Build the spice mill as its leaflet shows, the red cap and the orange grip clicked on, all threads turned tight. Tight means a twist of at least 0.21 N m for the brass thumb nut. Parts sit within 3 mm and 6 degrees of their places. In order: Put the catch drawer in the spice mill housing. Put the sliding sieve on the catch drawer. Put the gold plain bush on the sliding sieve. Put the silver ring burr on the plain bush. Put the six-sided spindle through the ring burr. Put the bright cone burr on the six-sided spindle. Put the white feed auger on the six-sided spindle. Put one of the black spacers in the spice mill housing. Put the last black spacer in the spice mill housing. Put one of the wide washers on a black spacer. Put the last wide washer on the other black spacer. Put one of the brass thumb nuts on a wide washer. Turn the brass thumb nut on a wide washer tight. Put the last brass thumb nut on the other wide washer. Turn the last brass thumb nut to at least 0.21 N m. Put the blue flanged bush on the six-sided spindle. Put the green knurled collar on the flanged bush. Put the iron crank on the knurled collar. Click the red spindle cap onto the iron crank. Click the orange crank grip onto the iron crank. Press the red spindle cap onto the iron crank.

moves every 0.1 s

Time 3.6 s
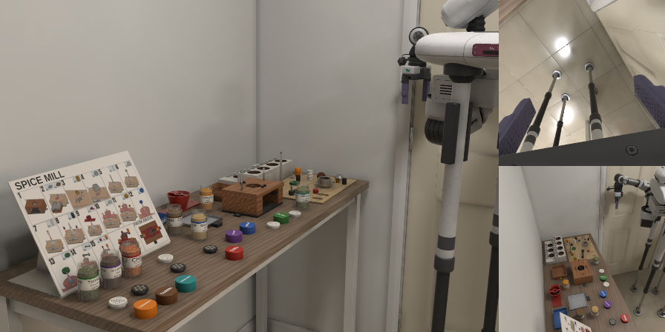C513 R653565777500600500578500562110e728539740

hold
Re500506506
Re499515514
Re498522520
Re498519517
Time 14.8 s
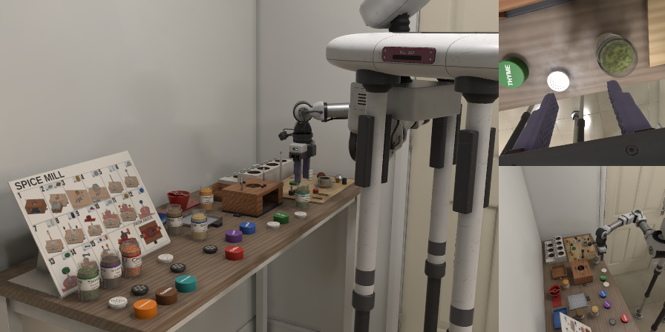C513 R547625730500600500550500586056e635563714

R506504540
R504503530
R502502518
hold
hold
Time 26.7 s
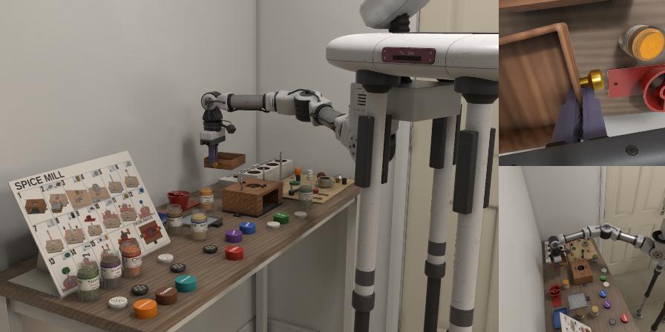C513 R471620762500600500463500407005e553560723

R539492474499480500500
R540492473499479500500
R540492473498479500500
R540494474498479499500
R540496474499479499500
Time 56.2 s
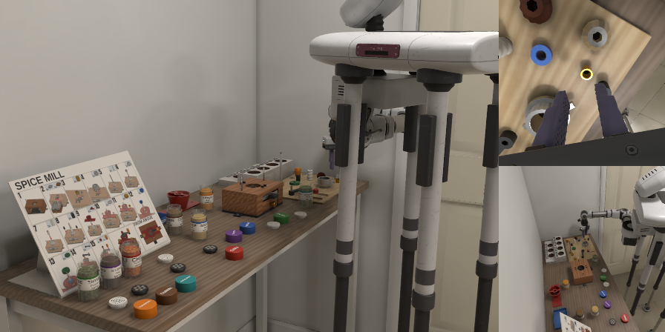C513 R591639818500600500599500517030e649577749

R505522509
R501511503
hold
hold
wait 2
R500507500
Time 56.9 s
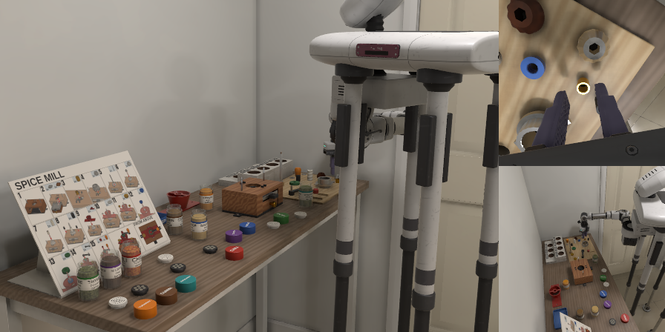C513 R591643820500600501599500517030e649580750

R501514500
R501518499499500500500
R501515499
hold
R500503500
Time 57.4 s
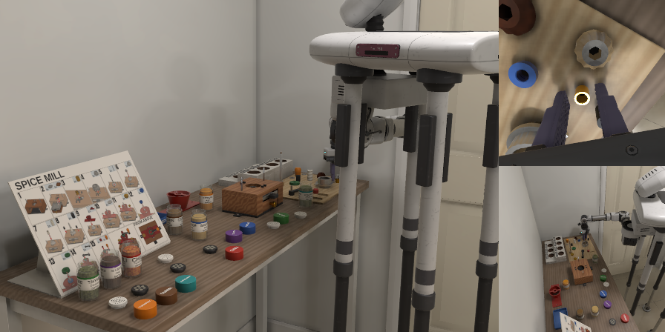C513 R592650819500600500599500517030e649583750

hold
R500500500500500500470
hold
hold
hold
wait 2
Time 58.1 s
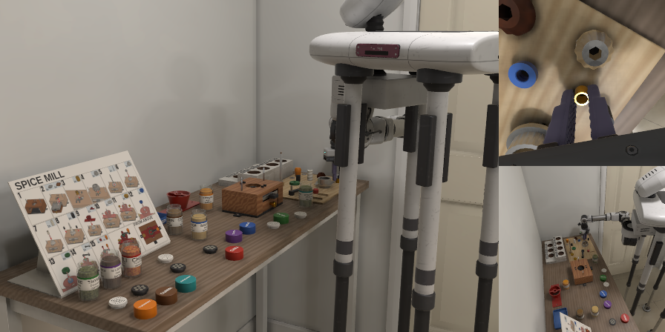C513 R592650819500600500599500517015e649583750

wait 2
R500496500
R500487500
R497477498500499500500
R492470493
R482472483500497500500
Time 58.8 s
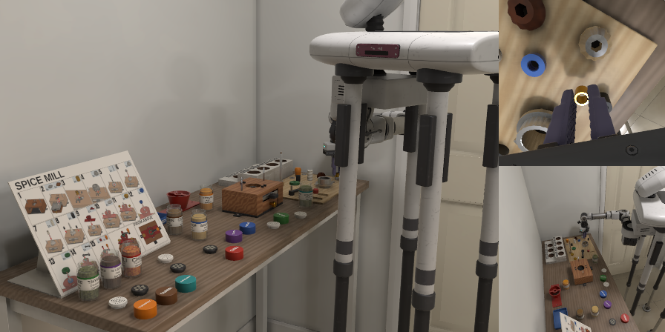C513 R590642818500600500598500518015e649579750

R470480472500496500500
R462487465500495500500e497496504
R457490461500494500500e494499507
R456489460499493500500
R456488460499494500500
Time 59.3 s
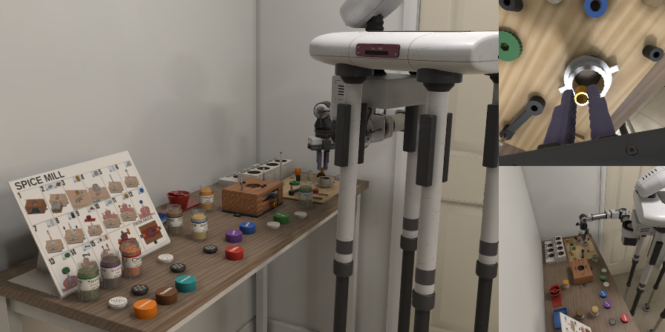C513 R572634802500600501596499527015e647575752

R456486460499494500500
R457486460500494501500
R457486460500494501500
R457486461500494500500
R456486461499493500500
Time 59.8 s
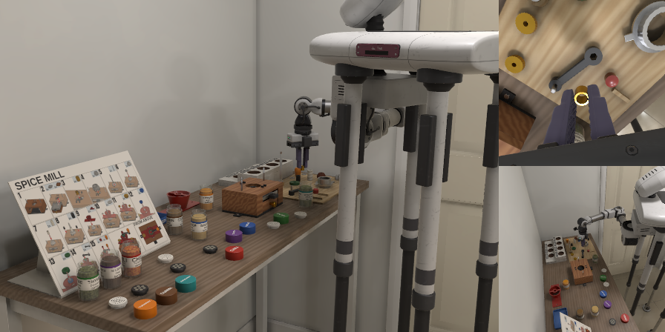C513 R550627782500600501593500536015e637571761

R456486461499493500500
R457486460499494500500
R457485460500494500500e458491523
R456487460500494501500e453493523
R456490460500494501500
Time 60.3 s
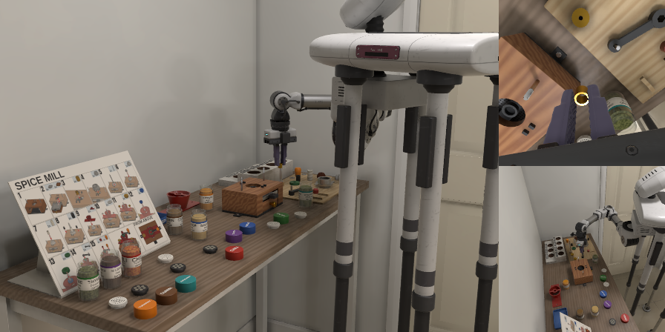C513 R527620762500600501589500546015e617566773

R456496461500494500500
R457505460500494500500
R461513465499494500500
R470522473499496501500
R481527483500497501500
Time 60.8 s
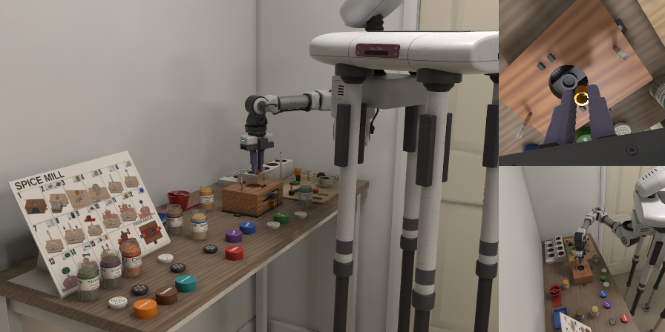C513 R507623744500600500584500555015e590564780

R492526492
R498518498
R500509500
hold
hold
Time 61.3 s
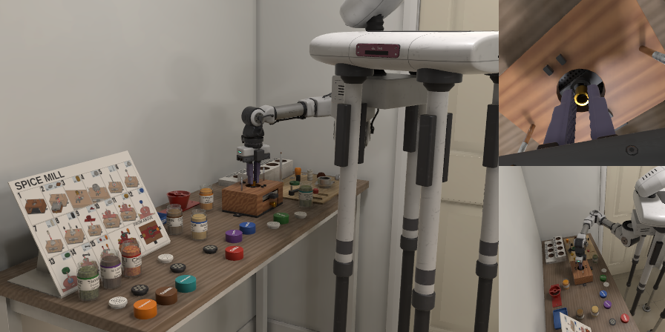C513 R505631742499600501583500556015e586568781

hold
R500501501
R499503501499500500500
R499505500
R499506500
R500506500
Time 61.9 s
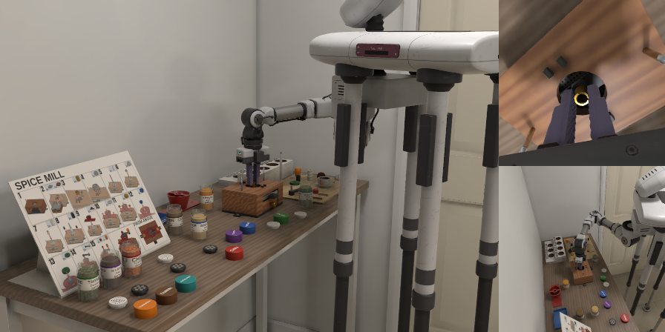C513 R505633742499600500583501556015e586569781

R500506500
R500504500
hold
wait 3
R500500500500500500510
R500500500500500500509
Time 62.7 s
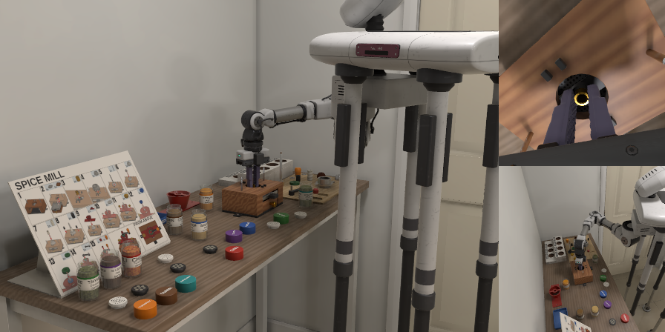C513 R505635742499600500583501556015e586570781

hold
hold
hold
hold
R500496500
R500488500
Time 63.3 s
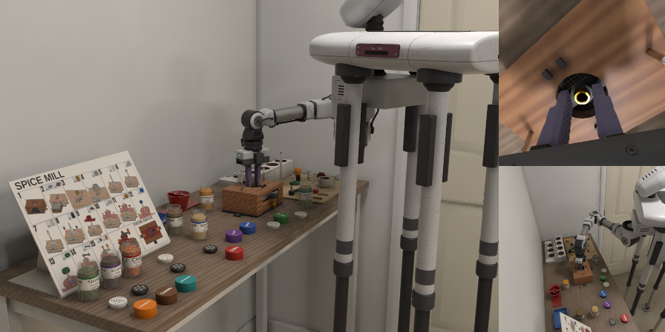C513 R505634742499600500583501556024e586570781

R502480502
R505475505500501500500
R513476512
R524480521500502500500
R534484529500503500540
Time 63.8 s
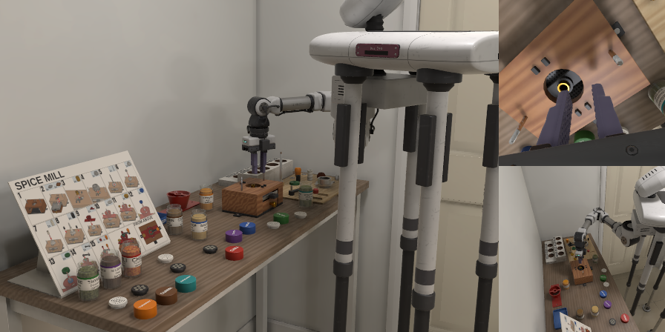C513 R512623748499600500584501554024e594564780

R540485534500504500540
R543489536500504500540
R543497538500504499540
R543506537500504499500
R542514537500504499500
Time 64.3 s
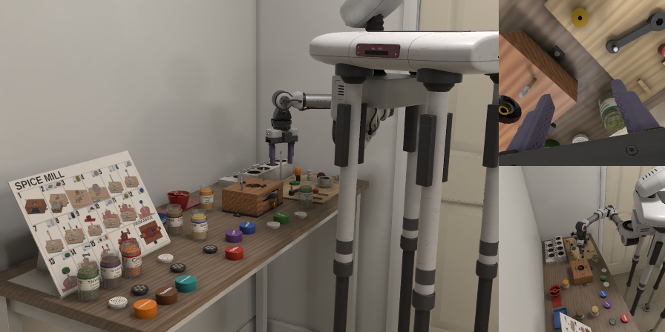C513 R533621766499600500588501548068e621565771

R542518537500503500500
R542519536500503500500
R542518537501504500500e535517476
R542518536501504500500e529514477
R542518537500504499500e526512479
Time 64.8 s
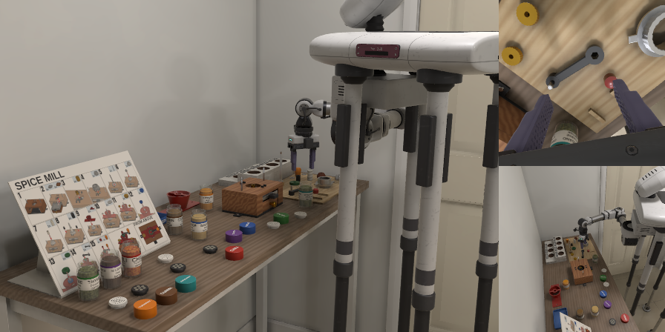C513 R555630784499600500590501543068e640573759

R542519537500504499500
R541518536500504500500
R539517534501503500500
R533514528501503500500
R524511520
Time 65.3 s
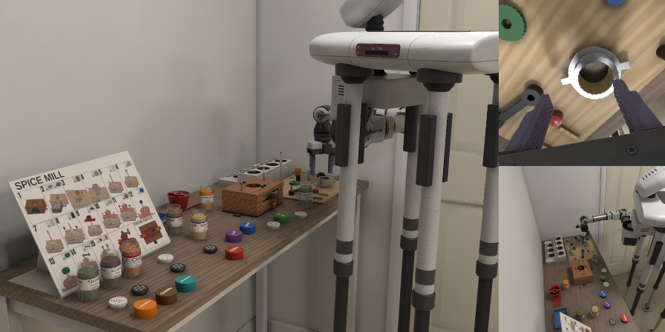C513 R574638800499600500593501537068e649578751

R514506513
hold
R501501501
hold
R500500500
R500501500
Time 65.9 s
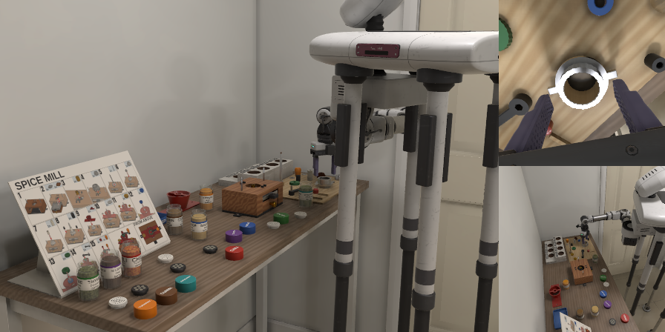C513 R576640803499600500593501537068e649578750

R500508500
R499515500
R499518501
R499516501
R500510500
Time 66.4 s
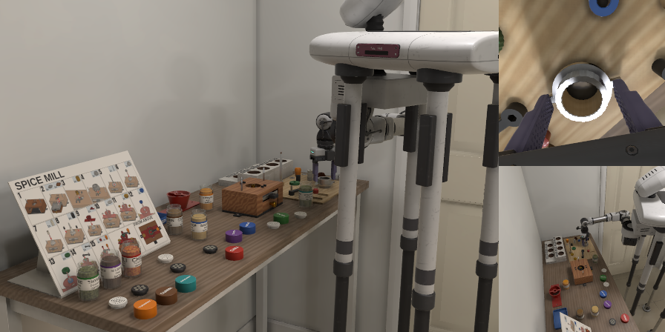C513 R576646803499600500593501537068e649581750

R500504500500501499500
hold
R500500500500500500460
R501500500500500500460
R500500500500500500460
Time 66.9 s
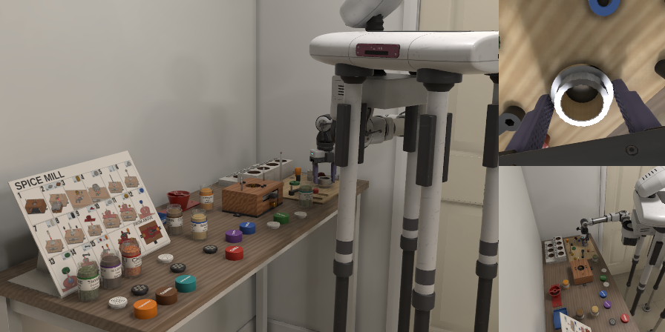C513 R576647803500600500593500537060e649581750

R500500500500500500460
R500500500500500500490
R500500500500500500490
R500498500500500500490
R500491500
R499481499
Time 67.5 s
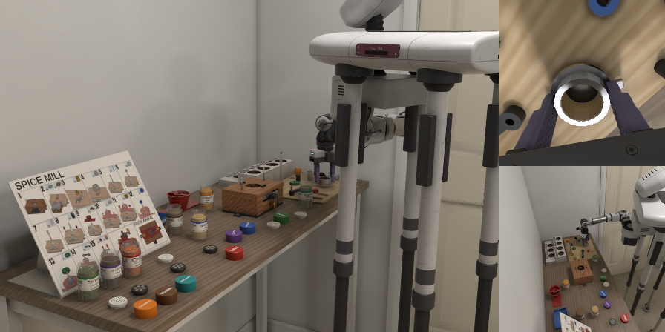C513 R576646803500600500593500537054e649581750

R494470494500502500500
R486464487500505500500
R474467477500510500500e493487508
R464474469500514500500
R458479464499516500500
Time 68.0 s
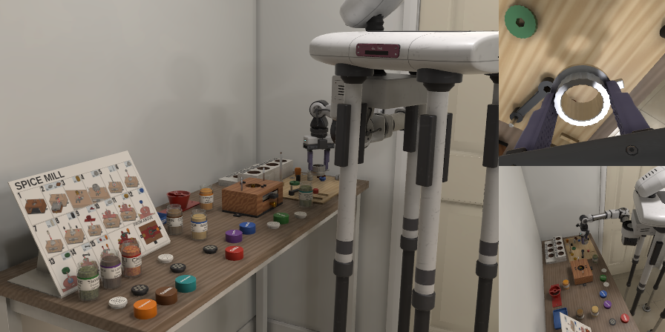C513 R567631795500600500597500525054e647574753

R457479462499517500500
R457479462500517500500
R457479462500517500500
R457480462500517501500
R457480462500517501500
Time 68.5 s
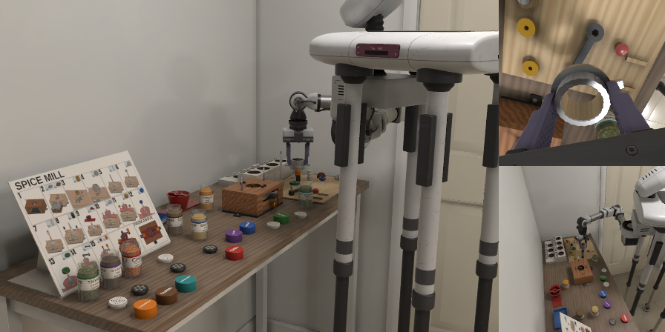C513 R545621776500600500600500495054e634566763

R457480462500517500500
R456480462499517500500
R456484461499518500500
R455489461500518501500
R455498461500518501500e445488516
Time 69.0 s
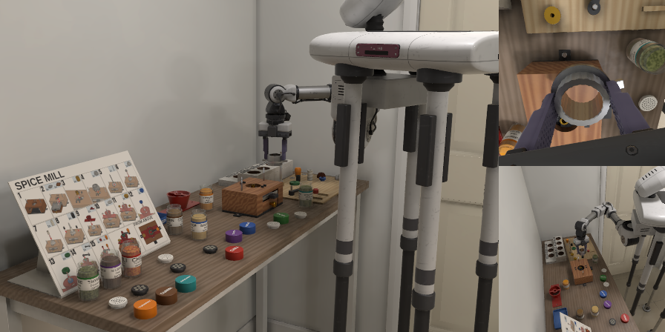C513 R522613757500600500594500465054e611556774

R456506462500517500500
R462520467499515500500
R471529475500512500500
R483531485500507501500
R492524494500503501500
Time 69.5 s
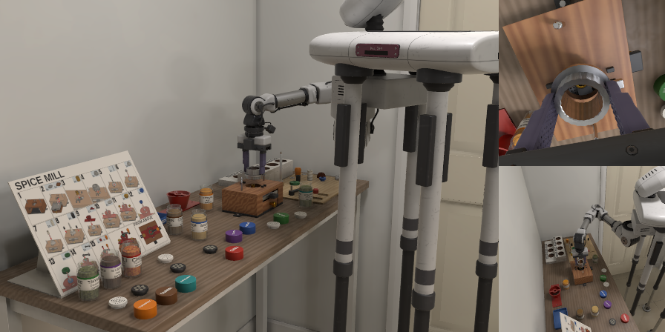C513 R505623742500600500583500445054e587556779

R498513499
hold
hold
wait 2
R501500500
R501502500500501500500
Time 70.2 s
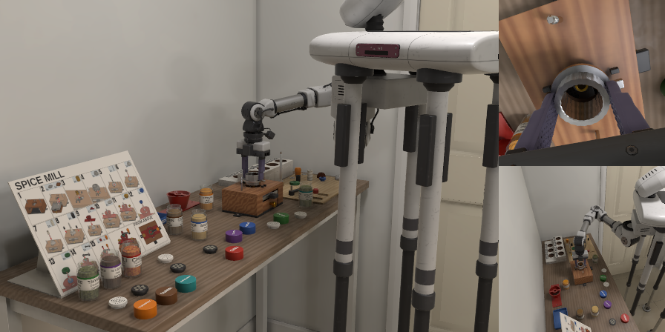C513 R505627742499600500583500444054e587557779

R500504501
R500504501
R500505500
R500505500
R500505500
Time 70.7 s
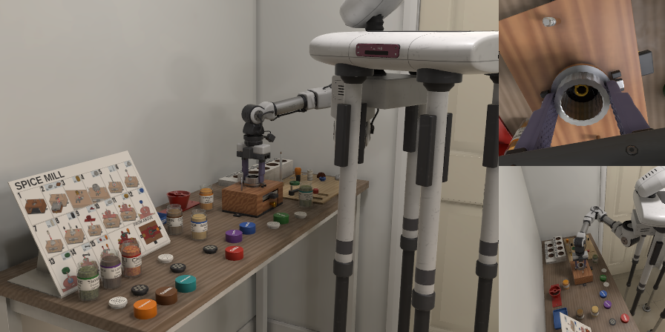C513 R505630742500600500583500444054e587559780

R500505500
R500505500
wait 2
R500501500500500500510
R500501500500500500508
hold
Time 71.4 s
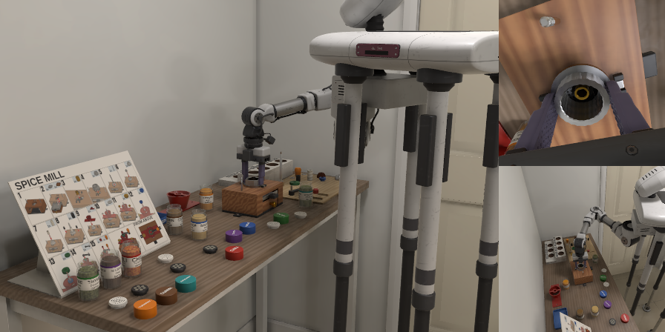C513 R505631742499600500583500444054e586560780

hold
hold
hold
R500500500
R500493500
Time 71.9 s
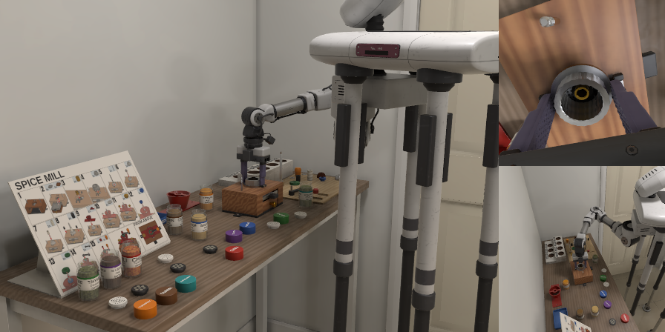C513 R505631742500600500583500444062e586560780

R500483500
R501474501
R502470505500499500500
R507477516500496500500
R512486528500493500462
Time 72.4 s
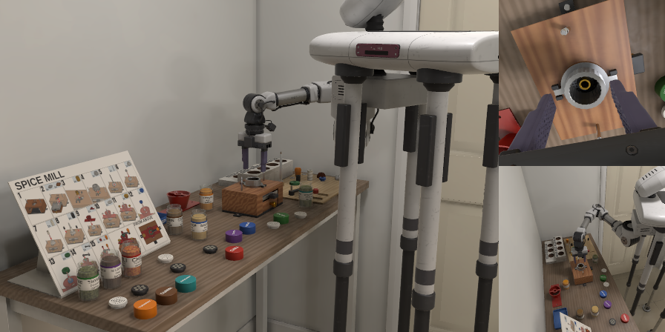C513 R507620746499600500584501446062e590555778

R517493541500490500500
R520495550500487500500
R523496554500485500500
R524495555500485500500
R523495555501486500500
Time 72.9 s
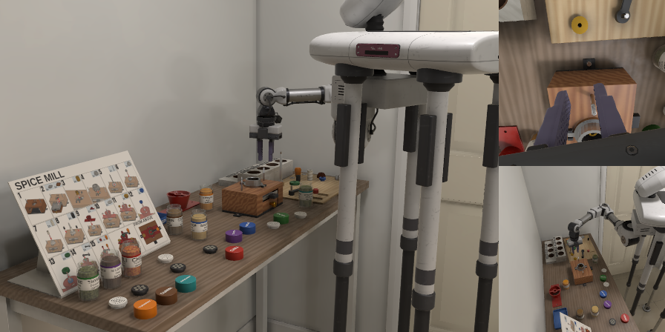C513 R518617771499600499595501467024e607558776

R523495556501486499500
R522495555501485499500
R523495555501485500500
R522495553501486500500
R520496549501487500500
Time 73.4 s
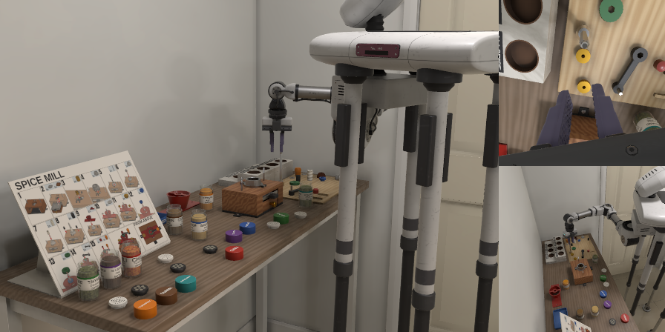C513 R530614799500600500600500492024e616561773

R515497538500490500500
R511498526500493500500
R506498513
hold
hold
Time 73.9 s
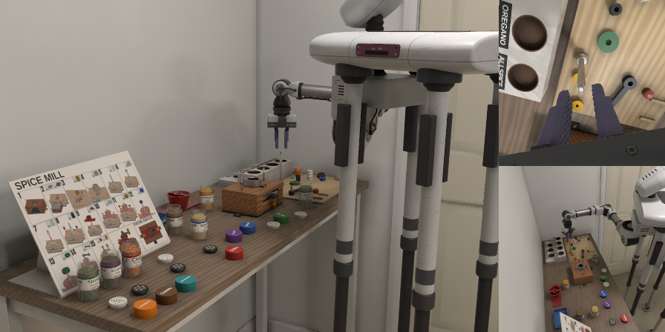C513 R534614808500600500600500500024e616562773

hold
hold
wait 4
R500506500501500500500
R500512501501499500500
R500519501
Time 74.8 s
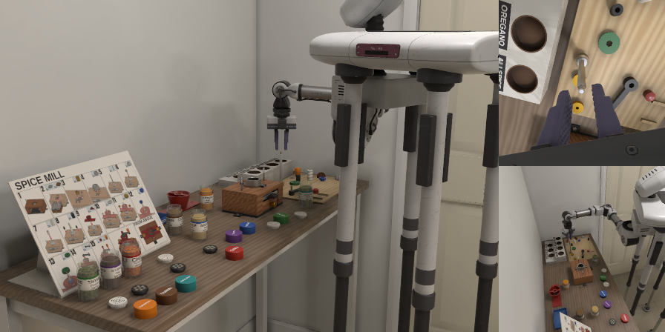C513 R534616808500600501600500500024e617563773

R500522501
R500523500
R500522500
R500518500
R500513500
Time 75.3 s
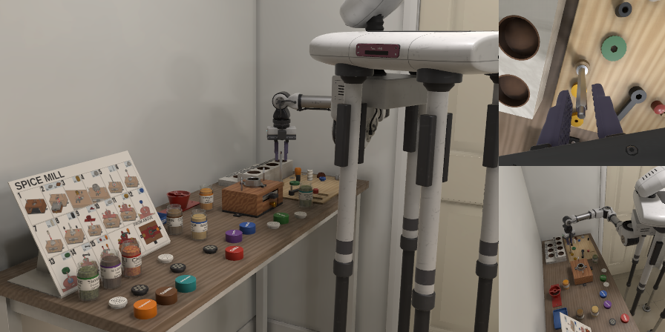C513 R534626808500600501600500501024e617568773

R500507500
hold
hold
R500500500500500500476
hold
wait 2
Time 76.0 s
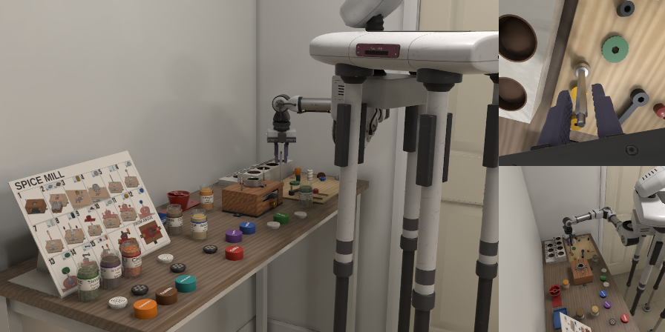C513 R534628808500600501600500501019e617569773

hold
hold
R500498500
R500491500
R500482499
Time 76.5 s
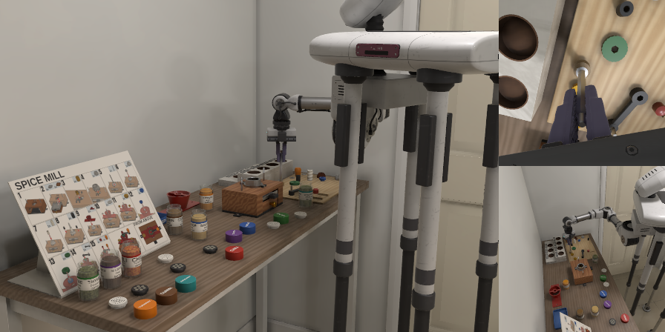C513 R534626808500600501600500501010e617568773

R498469496500498500500
R496462490500496499500
R491463479500491500500
R486472467500486500500
R483478459500482500500
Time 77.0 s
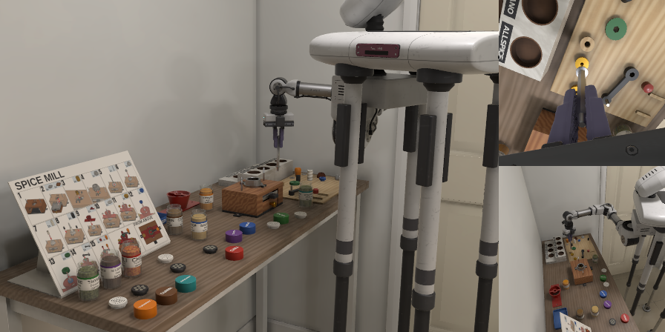C513 R530611800500600501599500512010e616560773

R481480455500480499500
R481480454500479500500
R481480454499479500500
R481480455499480500500
R481480454499480500500
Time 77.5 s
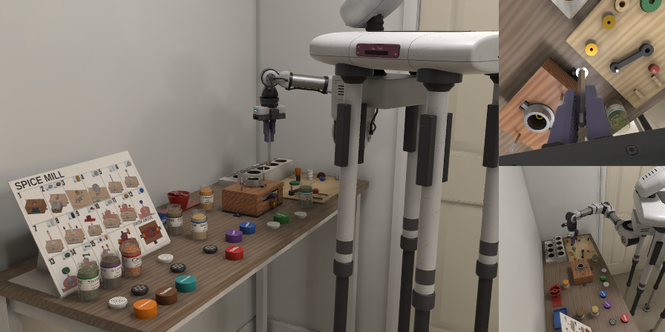C513 R519600775500600501587500549010e610555774

R481481454500479500500
R481484454500479500500
R480490455500480500500
R481497455499480500500
R482503457499481500500
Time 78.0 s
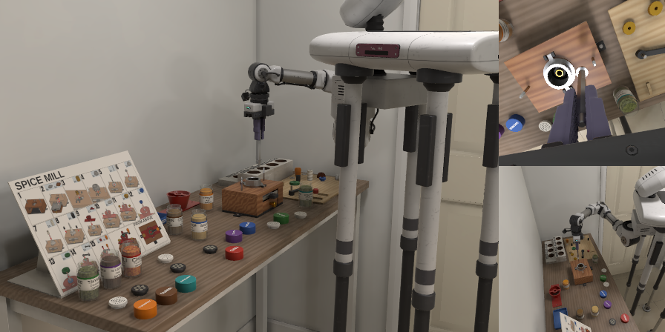C513 R510595753499600501564500577010e597551776

R484507461500483500500
R488518471500487500500
R492527481500491500500
R496529492
R499523497
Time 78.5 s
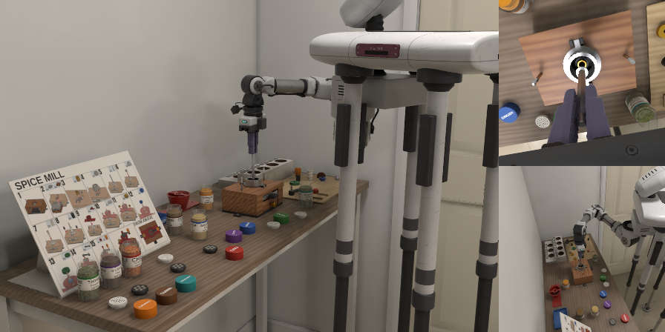C513 R505606742500600501550499586010e586555779

R500513500
hold
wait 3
R500500500
R500502500
R500505500
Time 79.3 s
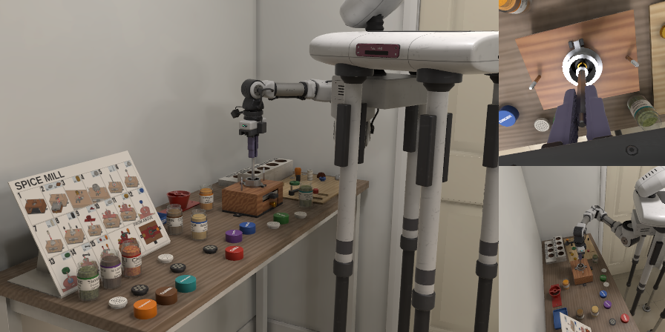C513 R505608742499600501550499586010e586557779

R500506500
R500506500
R500506500
R500506500
R500506500
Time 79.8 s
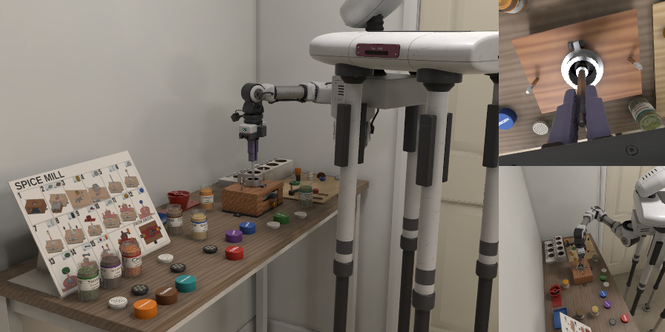C513 R505611742499600501550499586010e586558779

R500506500
R500504500
R500502500
hold
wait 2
R500500500499500500510
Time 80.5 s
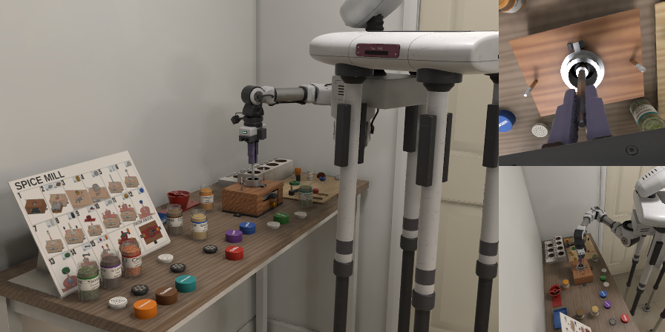C513 R505613742499600501550499586010e586559780

R500500500499500500508
hold
hold
hold
hold
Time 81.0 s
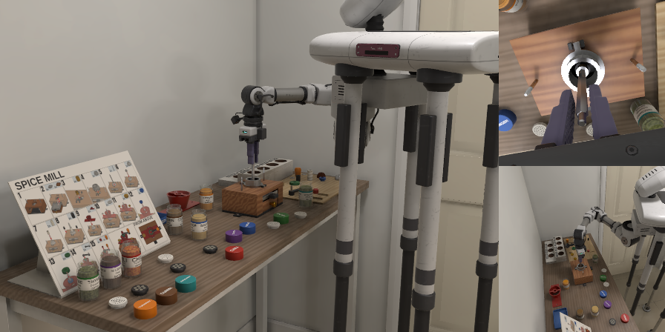C513 R505613742499600500550500586018e587560780

R500496500
R501489500
R501480500
R500472500
R503472503500501500500
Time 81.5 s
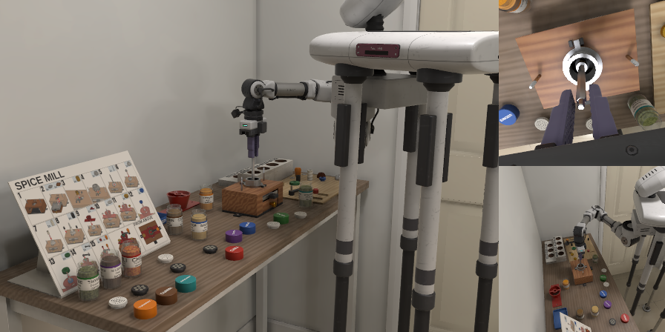C513 R505606742499600500551500586018e587556779

R509479509500503500500
R518488519500506500500
R528497529500509500500
R535505536500511500532
R538513538500513500500
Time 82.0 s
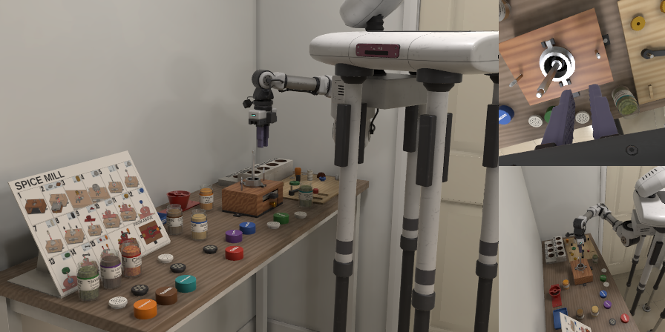C513 R515601752499600500560500580018e601557777

R538518538500513499500
R538521538500512499500
R538521539500512500500
R538521539500512500500
R538520538501513500500
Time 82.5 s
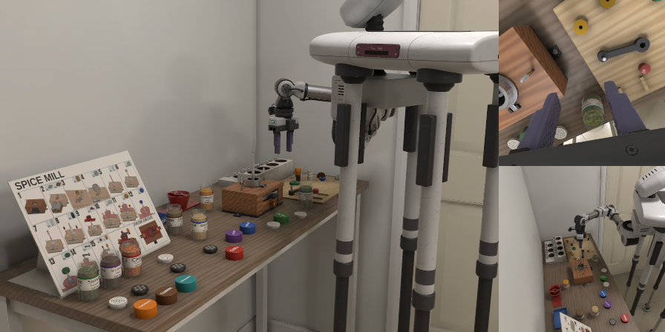C513 R535611772499600500576501565050e624566769

R538521538501513499500
R538520539501512500500
R538521539500512500500
R538521538500512500500
R538520538500513500500
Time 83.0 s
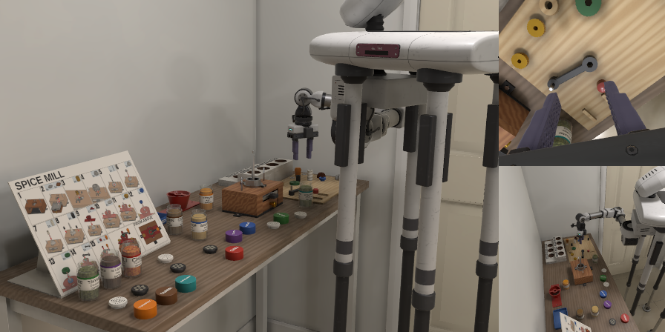C513 R554621791499600500588501547050e639573760

R538520539500513500500
R538520539501512499500
R537521538501512500500
R537521538501512500500
R538520539500513500500
